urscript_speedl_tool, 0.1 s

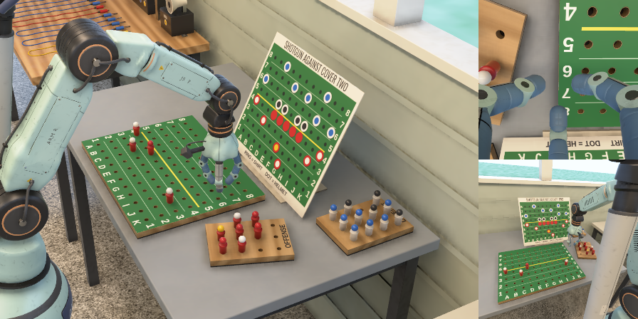R -40 986 1411, -1 100 3, 4 -3 100, 29, tips 0 -22 146, 20 11 147, -19 11 146. Base. Camera 1092, 0 55 84, 100 -1 0

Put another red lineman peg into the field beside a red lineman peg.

speedl(in_tool([-0.141, -0.174, 0.003, 0.00, 0.00, 0.00]), a=5)
rq_move(203)
set_thumb([0.000, 0.000, 0.000])
set_index([0.000, 0.000, 0.000])
set_middle([0.000, 0.000, 0.000])
set_base([0.000, 0.000, 0.00])
